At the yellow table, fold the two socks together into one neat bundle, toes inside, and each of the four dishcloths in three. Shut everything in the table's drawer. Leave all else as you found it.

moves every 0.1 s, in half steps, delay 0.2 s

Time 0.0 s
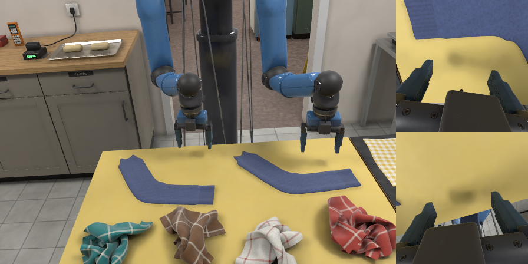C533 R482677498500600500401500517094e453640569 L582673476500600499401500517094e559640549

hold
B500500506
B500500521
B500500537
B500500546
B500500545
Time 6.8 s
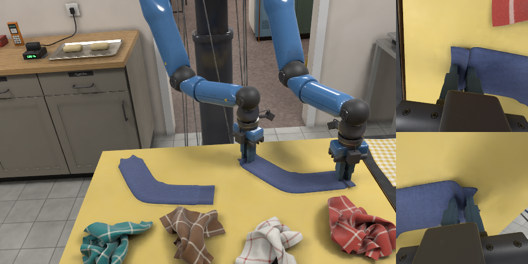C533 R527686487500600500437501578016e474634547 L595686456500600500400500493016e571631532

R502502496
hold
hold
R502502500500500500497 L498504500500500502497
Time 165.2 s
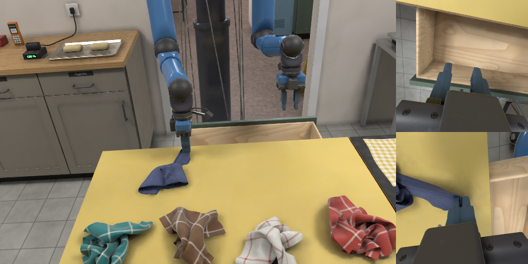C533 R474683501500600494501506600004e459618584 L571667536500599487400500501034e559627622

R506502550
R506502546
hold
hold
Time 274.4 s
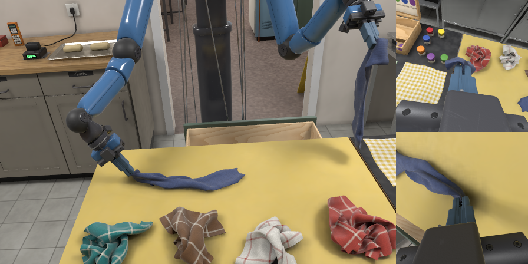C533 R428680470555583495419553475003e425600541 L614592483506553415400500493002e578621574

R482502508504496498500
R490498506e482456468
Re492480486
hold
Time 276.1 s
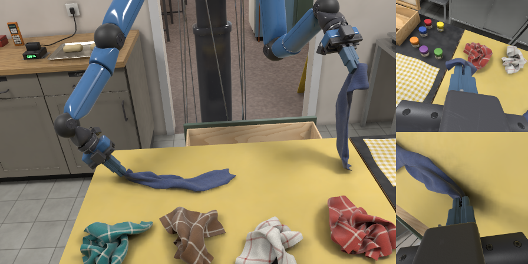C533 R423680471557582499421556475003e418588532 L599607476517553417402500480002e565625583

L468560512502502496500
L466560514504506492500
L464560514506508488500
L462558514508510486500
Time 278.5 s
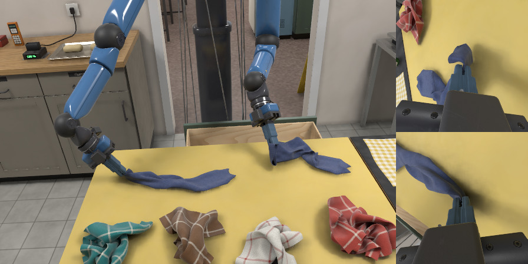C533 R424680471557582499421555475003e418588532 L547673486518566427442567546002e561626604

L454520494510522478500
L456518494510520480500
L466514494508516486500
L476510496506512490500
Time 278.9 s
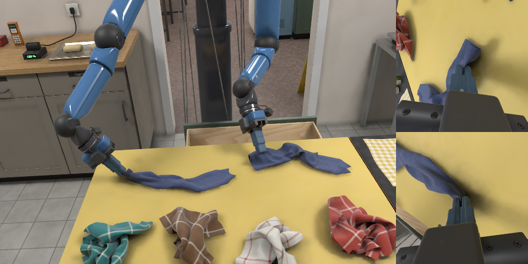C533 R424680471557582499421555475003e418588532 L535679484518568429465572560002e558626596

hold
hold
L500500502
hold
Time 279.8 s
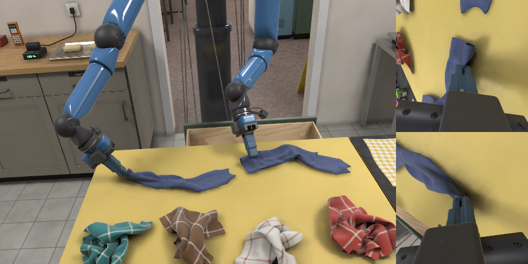C533 R424680471558582499421556475003e418588532 L531681484518570430474571565002e557626594

hold
hold
hold
L500498502500500500505
hold
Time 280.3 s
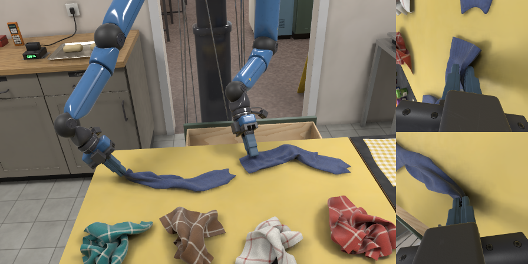C533 R424680471558582499421556475003e418588532 L531681484518570431474571565011e557626594

L500498504
L498496512
L498496520500500500503
L496496522
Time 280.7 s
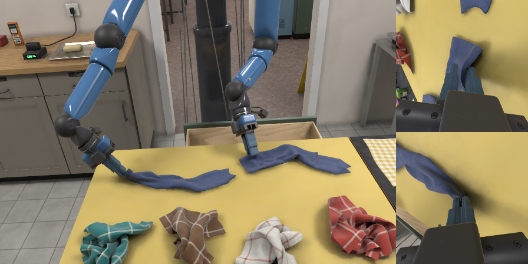C533 R424680471558582499421556475003e418588532 L531681484518570431474571565016e557626595

L494494522
L494494516
L494492508500502498503
L492488500504506496500
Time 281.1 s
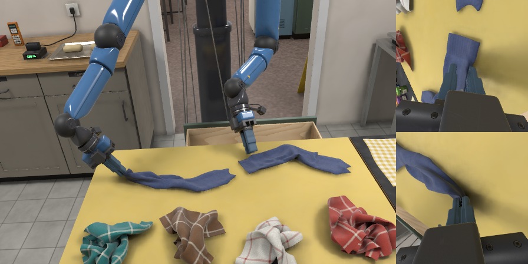C533 R424680472558582499421556475003e418588532 L530680489518570431474571565019e559626598

L490486496510510496500
L486482494514516494500
L486478494518520492504
L486478492520522490500
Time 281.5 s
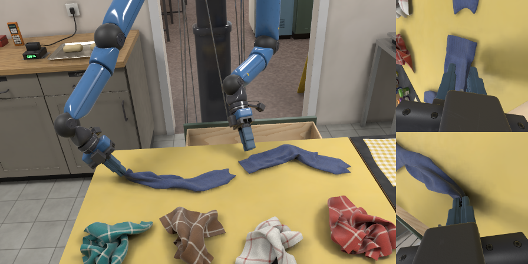C533 R424680471557582499421556475003e418588532 L528677489516572432479570569022e559626598

L484476490522524490500
L484480490522526488500
L484482488522526488503
L484486490520526490500
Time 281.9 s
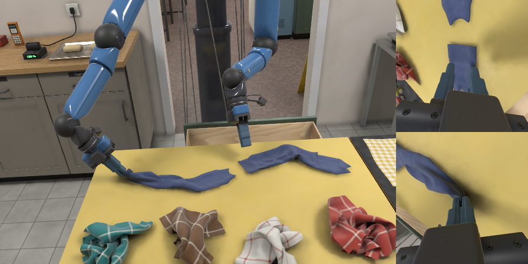C533 R424680472557582499421555475003e418588532 L525672488511580441496559580026e556626593

L484490490518526490500
L486494490516524490500
L486498488512522490500
L484500488512522492500
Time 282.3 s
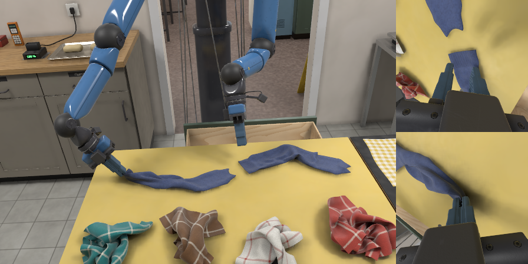C533 R424680471557582499421556475003e418588532 L521669485508588453521544587029e551625583

L484500490512524492503
L486500488512524494500
L486502488512522494504
L484502486512524494500
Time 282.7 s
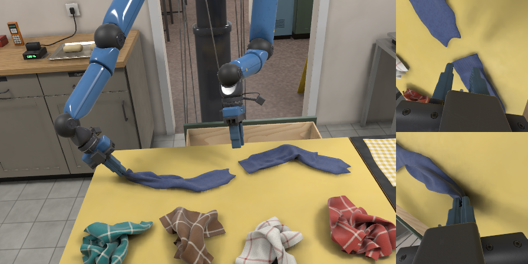C533 R424680471557582499421555475003e418588532 L518669483506591459537536586029e549624578

L482502486512524494500
L484502486510524494500
L484504486510526494500
L484506486510526494500
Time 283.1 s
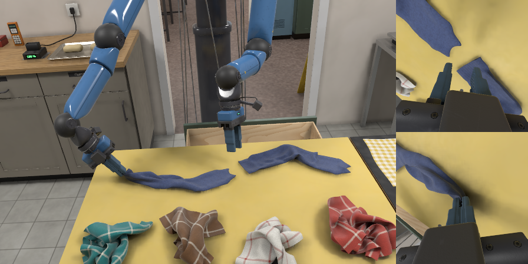C533 R424680471557582499421555475003e418588532 L514670479504595468555525579033e545621569

L482508486510526496503
L482510484510526496500
L482510482510526496500
L482510482510526496500
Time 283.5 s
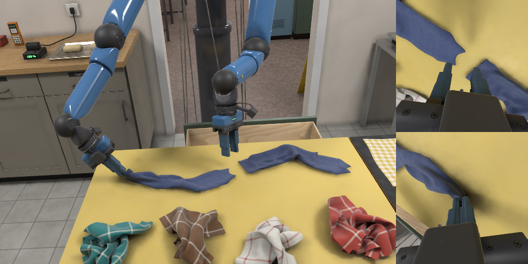C533 R424680471557582499421555475003e418588532 L510672476502597475571516568033e542617562

L484512482508526496500
L484516482508526498500
L482518484508526498500
L486514486506522498500
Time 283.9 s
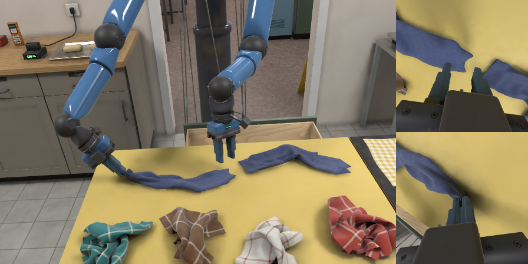C533 R424680471557582499421555475003e418588532 L506674472501598481583510555036e539614556

L490510492504514498500
L496504496502508500500
hold
hold
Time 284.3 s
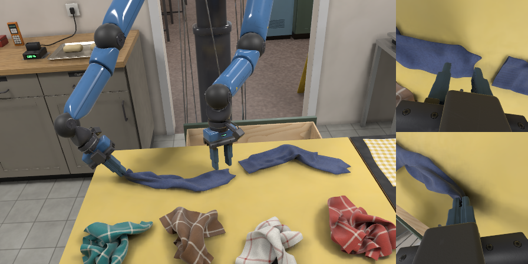C533 R424680471557582499421556475003e418588532 L503678469500599486591506541036e536609550

hold
L500512494508500500500
L500524488516504500500
L502526484518504500500
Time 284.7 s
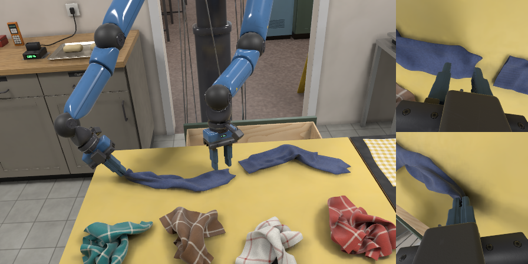C533 R424680472558582499421556475003e418588532 L503678469500599486591506540036e536609549

L502522486516504498500
L502512494510502500500
L502502500
L502498502500500500500
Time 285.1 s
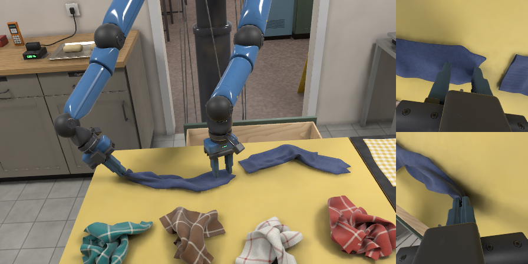C533 R423680471557582499421555475003e418588532 L503684466501600499593500538036e532595535

hold
L500500502
hold
hold
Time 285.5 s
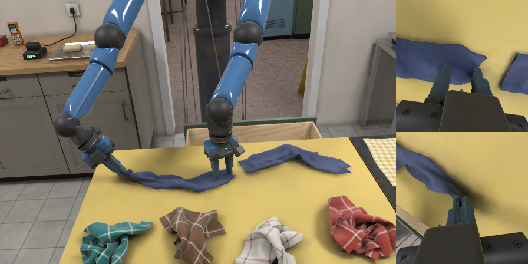C533 R424680472557582499421555475003e418588532 L504684466500600500593500538036e532595535

L498502500
hold
L500498502
hold
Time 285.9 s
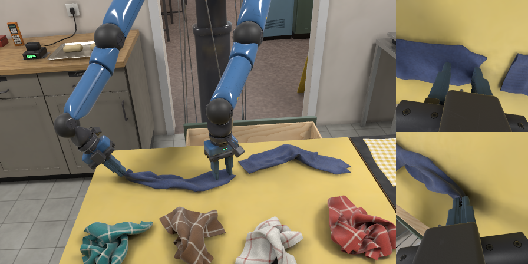C533 R424680471558582499421556475003e418588532 L503684466500600500593500538036e532595534

hold
L500502500
L500506500
L500506500
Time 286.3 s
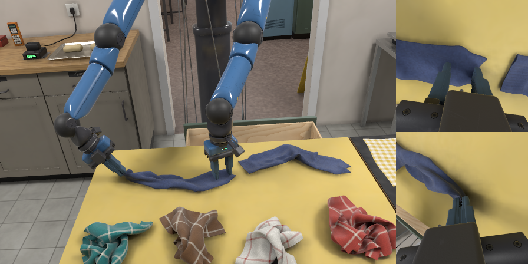C533 R424680472558582499421556475003e418588532 L503684466500600500593500538036e532595535

L500506500
hold
hold
hold
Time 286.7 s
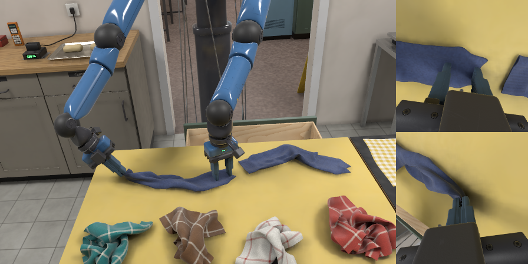C533 R424680471558582499421556475003e418588532 L503686466500600500593500538036e531593533

hold
hold
hold
L500498500
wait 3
L500500500
L500502500
hold
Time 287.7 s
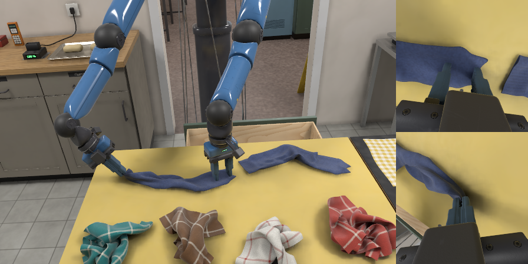C533 R424680471558582499421556475003e418588532 L503686466500600500593500538036e531593533

hold
hold
L502500500500500500496
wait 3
L500500502
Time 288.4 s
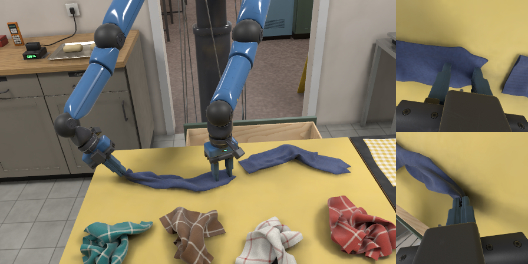C533 R424680471558582499421556475003e418588532 L503686466500600500593500538036e531593533

hold
L500500500500500500495
L500500500
hold
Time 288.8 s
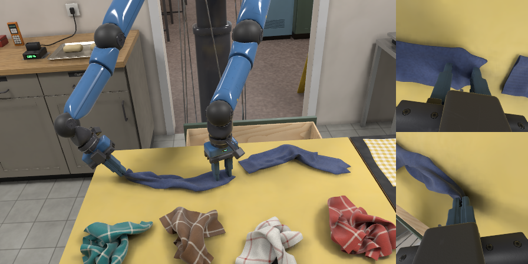C533 R424680471558582499421556475003e418588532 L503686466500600500593500538028e531593533

hold
L500500500500500500497
hold
hold
L500500502500500500495
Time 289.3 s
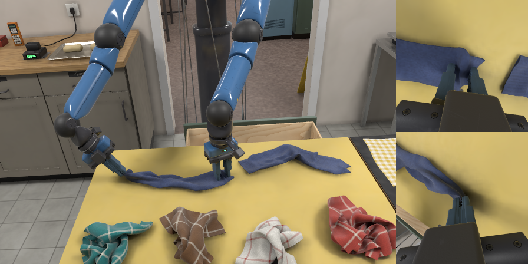C533 R424680471558582499421556475003e418588532 L503686466500600500593500538025e531593533

hold
hold
hold
L500500500500500500496
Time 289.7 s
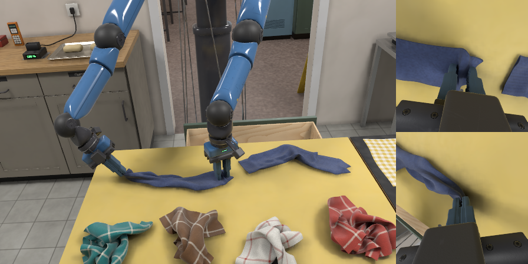C533 R424680471558582499421556475003e418588532 L503686466500600500593500538020e531593533

hold
hold
L502500500500500500495
hold
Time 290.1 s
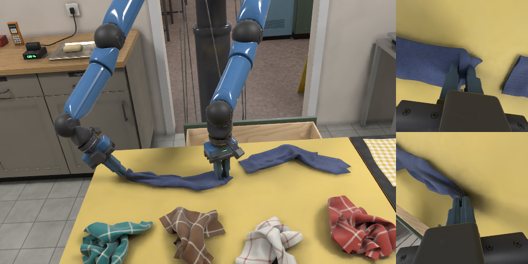C533 R424680472558582499421556475003e418588532 L503686466500600500593500538016e531593533

L500500500500500500497
L500498500
L500496500500500500497
L500496502
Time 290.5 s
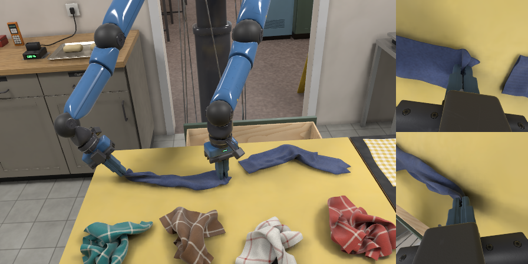C533 R424680472558582499421556475003e418588532 L503686466500600500593500538006e531593533

L500494500500500500504
hold
hold
L500500502500500500495
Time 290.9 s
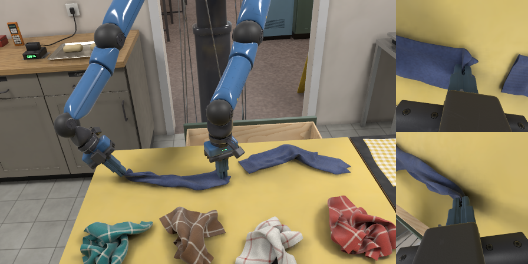C533 R424680471558582499421556475003e418588532 L503685466500600500593500538003e532594534

L500498500
hold
hold
hold
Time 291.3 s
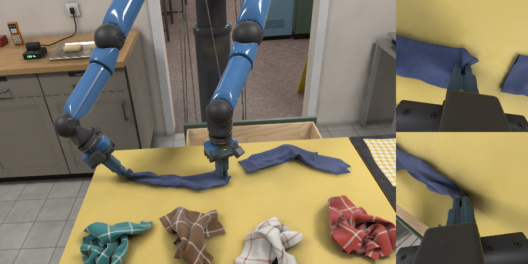C533 R424680471558582499421556475003e418588532 L503685466500600500593500538005e532594534

hold
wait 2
R502494498498500500500e514544528 L498488502498496498500
R506486500496502502500 L496478502496492498500
R510476510496502504500 L494470506494488500500
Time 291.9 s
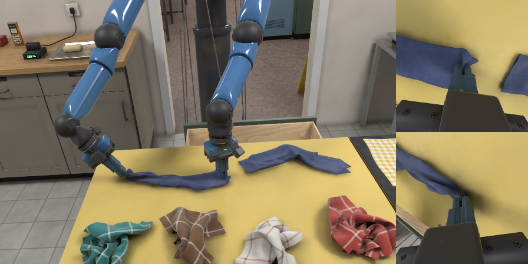C533 R423680471558582499421555475003e418588532 L503684466500600500592500538003e532594534

R512466514494502504500 L492458506492482502500
R512466514492502504500 L488456508492476502500
R510468514492502502500 L486458508492472502500
R508470512494502502500 L484462508492472504500
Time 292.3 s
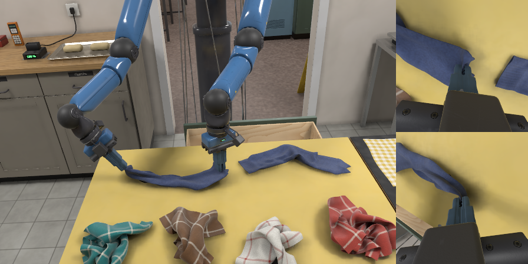C533 R425674473554584495418552474003e425604545 L502677467500600494587503549003e534602541

R504472510 L482464508490470506500
R504474508496500500500 L480466508490468506500
R504476508496502500500 L482466508492466506500
R504476510496502502500 L484466508492466508500
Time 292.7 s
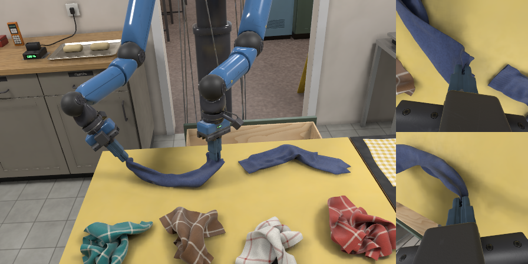C533 R427668475553584491417549473003e429611553 L498668469498599487574510567003e534607547

R504476510496500502500 L484470510492466508500
R504476508496500500500 L486472508492466508500
R504478508 L490472506494466508500
R504480506498500500500 L492476506494466510500
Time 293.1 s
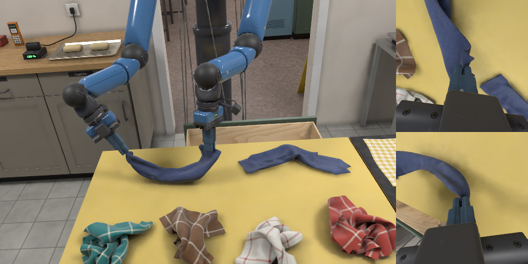C533 R428662477552585487416547472003e431614557 L494660471497598479550520584003e534611553

R502480504496500502500 L496476506494468510500
R504478506 L500478506496468510500
R504478506498502500500 L500478506496468512500
R504478506496502500500 L500478506494470514500
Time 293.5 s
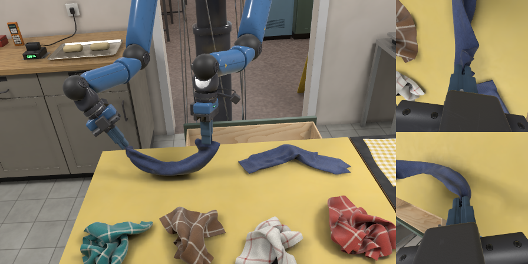C533 R428658478551585485416546471003e432615559 L493655472495597474526526593003e535613556

R502478506 L500478504494470514500
R502480504498500500500 L500480504496470514500
R502482504498500500500 L500480504498470514500
R502484504498500500500 L500484504498470516500
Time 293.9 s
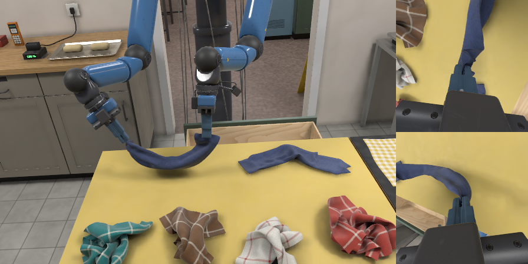C533 R429653479550585483415545471003e433616561 L493651473492595469503531595003e536614558

R502484504498500500500 L502488504498468516500
R502488504 L502490504500468514500
R502492504 L500492502500470514500
L500498502502472514500
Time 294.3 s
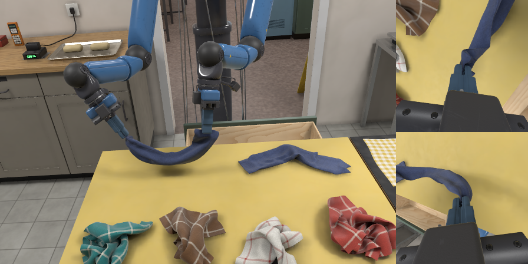C533 R429650480550585482415544471003e433617562 L493647474488593466477531592003e537616560

R500498502 L502500504504470516500
R500500502 L502500504504470516500
R500500502 L504500502506470514500
R500498504 L508500502506472514500
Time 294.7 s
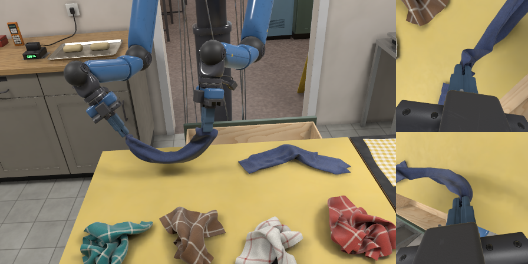C533 R429649481550584482415544471003e433617562 L493647474485593465453525585003e538617561

L508502502508472516500
R500500502 L508502504510472516500
R500500502 L510502502510472516500
R500500502 L512506502510472516500
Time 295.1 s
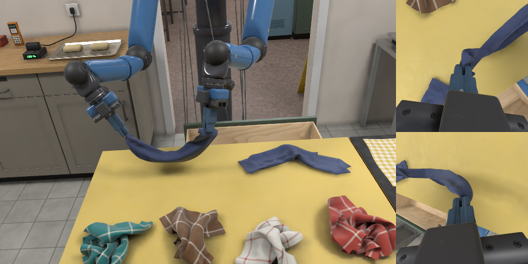C533 R429649481550584482415544471003e433617563 L495647475482593467433514573003e540617562

L512508502512472516500
L510506502510476514500
R500500502 L508506502508482512500
L506504500504488508500
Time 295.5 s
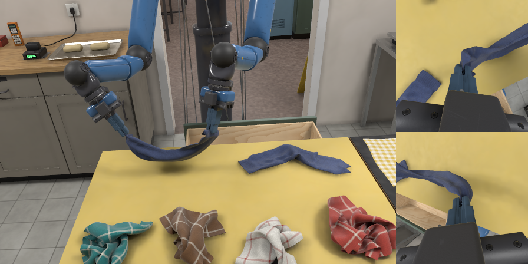C533 R429649481550584482415544471003e433617563 L497649475477593471418498557003e542618562

hold
L500498500500500500500
hold
hold
hold
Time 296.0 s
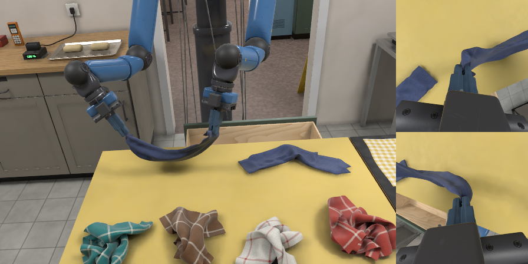C533 R429650482550584482415544471003e434617563 L498649475476593471415494552003e543618562

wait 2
R518494508498500502500 L518496510
R538488516 L538490520
R558486522496498502500 L558486530498498498500
R570484526496496502500 L572486536
R576486530496496500500 L576488538500500498500
